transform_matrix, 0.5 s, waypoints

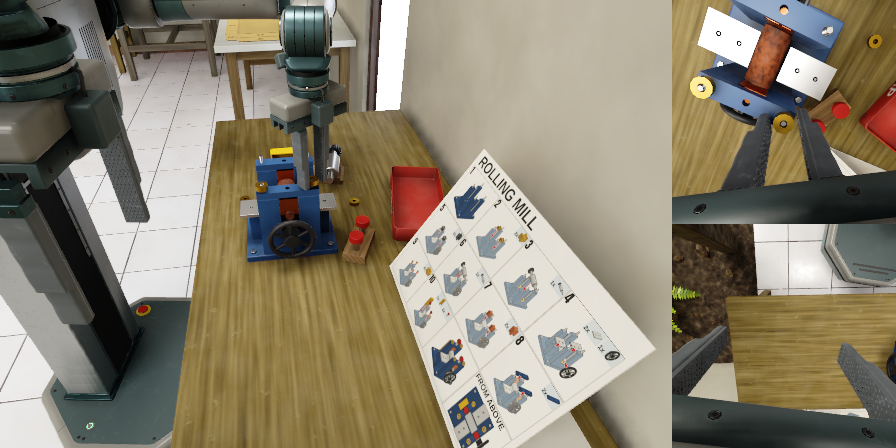R 368 -477 1139, 0 0 -100, 0 100 0, 128. L 536 -89 982, 0 0 -100, 73 68 0, 31. Base. Camera 593 -789 1424, -1 79 -62, 100 2 0
right matrix: -1.000 -0.001 -0.002 0.368 -0.001 1.000 0.002 -0.477 0.002 0.002 -1.000 1.139; gripper: 0.128
left matrix: -0.678 0.735 0.000 0.536 0.735 0.678 0.003 -0.089 0.002 0.002 -1.000 0.982; gripper: 0.031
base: 0.000 0.000 0.000

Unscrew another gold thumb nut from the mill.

right matrix: -1.000 -0.001 -0.002 0.368 -0.001 1.000 0.003 -0.477 0.002 0.003 -1.000 1.139
left matrix: 0.483 0.876 0.000 0.536 0.876 -0.483 0.004 -0.089 0.004 -0.002 -1.000 0.982
